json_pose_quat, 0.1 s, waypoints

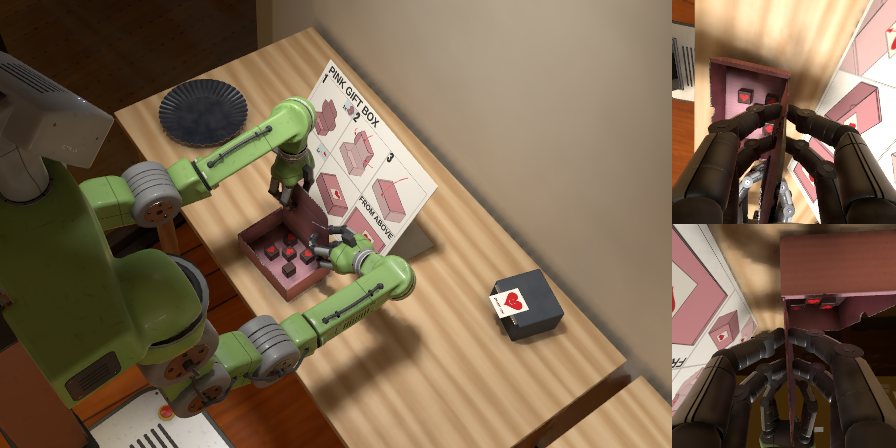R 554 -14 108, 5 85 -53, -100 5 0, 0, tips 18 -3 144, 18 10 145, -18 14 144, -18 -2 144. L 557 99 150, 0 0 -100, 99 15 0, 0, tips 18 5 144, 18 -8 146, -18 -13 144, -18 -1 144. Base. Camera -91 -674 1547, 40 39 -83, 75 -66 5
{"right": {"position": [0.554, -0.014, 0.108], "rotation": [0.354, -0.602, 0.634, 0.333], "gripper": 0.000, "thumb": [0.018, -0.003, 0.144], "index": [0.018, 0.010, 0.145], "middle": [-0.018, 0.014, 0.144], "ring": [-0.018, -0.002, 0.144]}, "left": {"position": [0.557, 0.099, 0.150], "rotation": [0.000, 0.651, 0.759, -0.002], "gripper": 0.000, "thumb": [0.018, 0.005, 0.144], "index": [0.018, -0.008, 0.146], "middle": [-0.018, -0.013, 0.144], "ring": [-0.018, -0.001, 0.144]}, "base": [0.000, 0.000, 0.000]}

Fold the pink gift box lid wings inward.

{"right": {"position": [0.553, -0.014, 0.108], "rotation": [0.355, -0.599, 0.638, 0.330], "thumb": [0.018, 0.022, 0.127], "index": [0.018, -0.029, 0.118], "middle": [-0.018, -0.021, 0.122], "ring": [-0.018, 0.033, 0.116]}, "left": {"position": [0.553, 0.099, 0.149], "rotation": [-0.001, 0.650, 0.760, -0.002], "gripper": 0.001, "thumb": [0.018, 0.007, 0.144], "index": [0.018, -0.009, 0.146], "middle": [-0.018, -0.015, 0.144], "ring": [-0.018, 0.000, 0.144]}}
